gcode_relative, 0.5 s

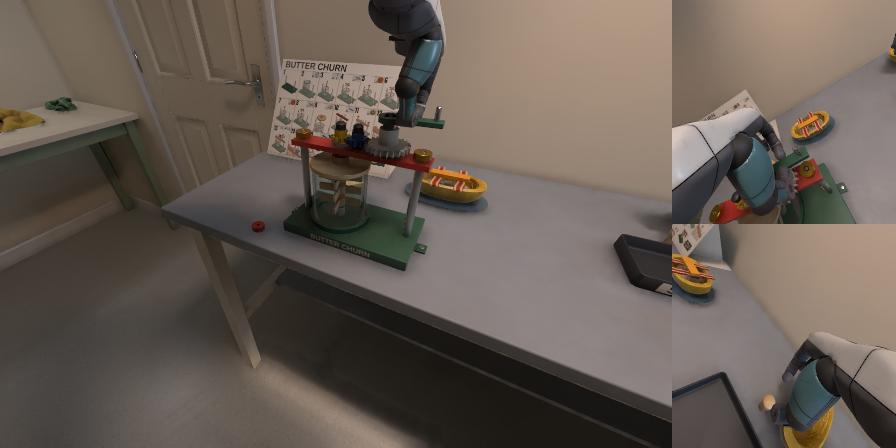R 938 -379 98, 0 -1 -100, 87 50 0, 24, tips 22 27 153, 22 89 154, 9 54 92. L 698 131 239, 1 -1 -100, -100 -7 -1, 4, tips 25 -40 133, 27 -73 135, 9 -56 79. Base. Camera 261 39 372, 71 36 -61, 45 -89 0

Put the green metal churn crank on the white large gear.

T1 G91 G1 X0.0 Y0.0 Z0.0 A0.0 B0.0 C0.0 S24.6
T2 G91 G1 X-0.1 Y0.1 Z-2.8 A0.2 B0.1 C-0.2 S0.0
